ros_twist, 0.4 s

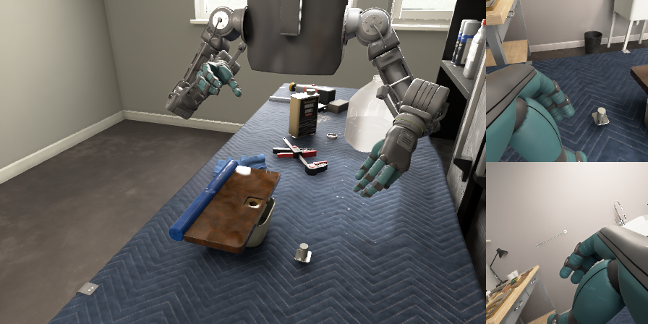R 536 -47 320, 64 71 -30, 76 -52 38, 46, tips 16 17 124, 24 77 125, 6 79 125, -10 40 65. L 574 274 157, 7 -51 -86, -99 -10 -2, 46, tips 16 -17 124, 24 -77 125, 6 -80 125, -10 -40 65. Camera 1249 249 530, -84 -30 -46, -34 94 -1

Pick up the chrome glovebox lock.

right_twist: {linear: {x: 0.019, y: 0.132, z: 0.012}, angular: {x: -0.06, y: -0.63, z: 0.25}}
right_gripper: {position: 0.050}
right_thumb: {thumb_x: -0.001, thumb_y: 0.002, thumb_z: -0.001}
right_index: {index_x: 0.000, index_y: -0.001, index_z: 0.000}
right_middle: {middle_x: 0.000, middle_y: 0.002, middle_z: -0.001}
right_ring: {ring_x: -0.002, ring_y: 0.000, ring_z: 0.000}
left_twist: {linear: {x: 0.149, y: -0.033, z: -0.136}, angular: {x: -0.66, y: -0.05, z: 0.13}}
left_gripper: {position: 0.051}
left_thumb: {thumb_x: -0.001, thumb_y: -0.002, thumb_z: -0.001}
left_index: {index_x: 0.000, index_y: 0.001, index_z: 0.000}
left_middle: {middle_x: 0.000, middle_y: 0.002, middle_z: 0.001}
left_ring: {ring_x: 0.000, ring_y: 0.001, ring_z: 0.000}
